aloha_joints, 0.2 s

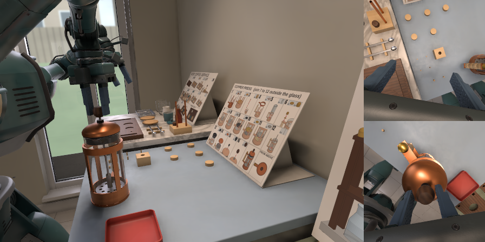R joints 126 22 -96 123 -58 80 41, 280 -29 257, 2 0 -100, 82 -57 1, 39. L joints 122 80 -88 127 -73 90 21, 366 285 310, 36 -21 -91, -49 -87 0, 98. Torso joints 360. Base. Camera 326 -680 367, 26 93 -24, 96 -29 -6
[2.131, 1.405, -1.532, 2.218, -1.274, 1.573, 0.360, 0.89, 2.201, 0.387, -1.672, 2.139, -1.011, 1.392, 0.711, 0.35, 0.360, 0.000, 0.000, 0.000]

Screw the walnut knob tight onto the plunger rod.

[2.131, 1.406, -1.532, 2.219, -1.274, 1.573, 0.359, 0.89, 2.120, 0.399, -1.601, 2.143, -1.057, 1.450, 0.231, 0.35, 0.360, 0.000, 0.000, 0.000]
